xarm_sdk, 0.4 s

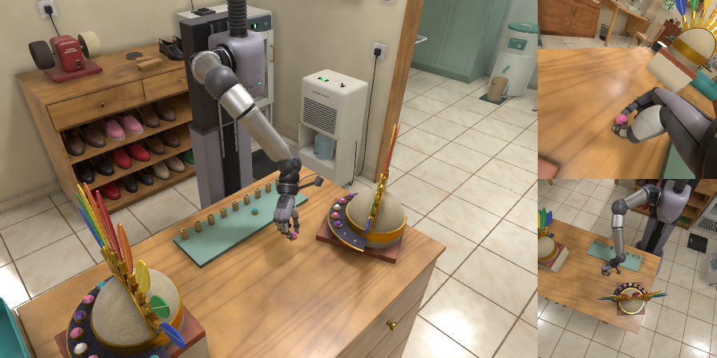R 595 -273 73, 33 9 -94, 26 -97 0, 10, tips 13 23 104, 13 53 105, 6 37 56, -8 35 49. Base. Camera 1130 -860 839, -60 55 -58, 68 73 -1
arm.set_servo_cartesian([594.5, -273.2, 72.6, -179.7, -19.8, 14.7])
arm.set_gripper_position(102)
arm.move_thumb(13.0, 22.9, 104.1)
arm.move_index(12.8, 53.1, 105.2)
arm.move_middle(5.6, 37.2, 55.8)
arm.move_ring(-8.5, 35.0, 49.4)
base.move(0.0, 0.0, 0.0)

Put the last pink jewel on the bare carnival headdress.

arm.set_servo_cartesian([664.0, -186.4, 80.6, -179.9, -19.9, 23.9])
arm.set_gripper_position(0)
arm.move_thumb(13.3, 32.3, 102.0)
arm.move_index(14.8, 44.0, 102.2)
arm.move_middle(5.6, 37.3, 53.8)
arm.move_ring(-8.5, 36.0, 47.4)
